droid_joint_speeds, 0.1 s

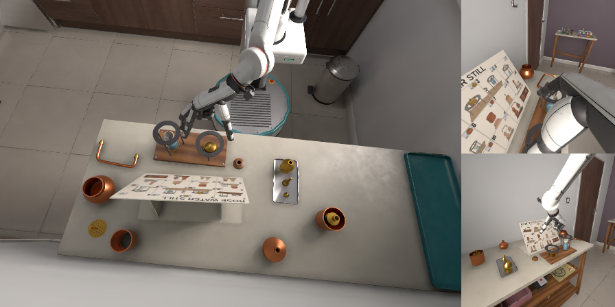R joints 13 16 111 126 -41 -30, 673 -253 232, 50 -3 -87, -6 -100 0, 136, tips 21 -16 175, 33 146 178, 9 149 178, -14 57 94, -30 55 84. Torso joints 517. Base. Camera 1018 -194 940, -36 3 -93, -3 100 5

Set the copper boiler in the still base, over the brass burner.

[0.00, 0.00, 0.00, 0.00, 0.00, 0.00, 0.00, 0.000, 0.000, 0.000, 0.000, 0.000, 0.000, 0.000, 0.000, 0.000, 0.000, 0.000, 0.000, 0.000, 0.000, 0.000, 0.000, 0.039, -0.130, 0.00]
